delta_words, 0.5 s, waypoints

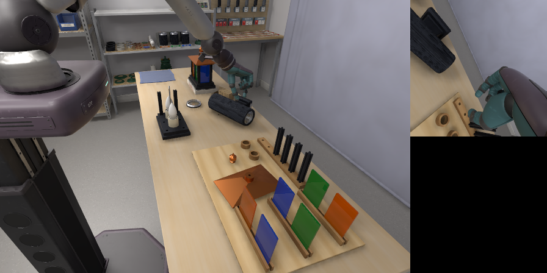R 143 366 821, 20 95 -24, 76 0 65, 14, tips 15 26 124, 15 67 126, 6 44 74, -10 40 66, -21 38 60. Base. Camera 578, 0 56 83, 100 -1 0

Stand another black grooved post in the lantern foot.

R right 118 down 11 near 112 tipnear 8 cw 20 tipright 5 open 1t499499500i500500500m500499500r500500500l500500499 B500500500
